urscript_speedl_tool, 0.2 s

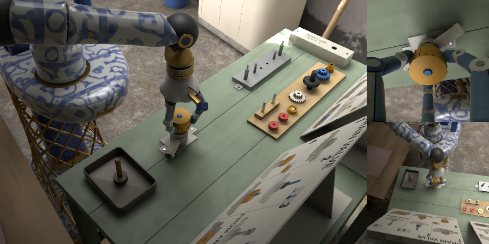R 10 638 637, 2 100 1, -100 2 -6, 49, tips 0 -33 146, 28 16 146, -28 16 146. Camera 717, 2 71 70, 100 -3 0

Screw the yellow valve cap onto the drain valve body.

speedl(in_tool([0.001, 0.001, 0.052, 0.00, 0.00, 0.00]), a=5)
rq_move(193)
set_thumb([0.000, 0.000, 0.000])
set_index([0.000, 0.000, 0.000])
set_middle([0.000, 0.000, 0.000])
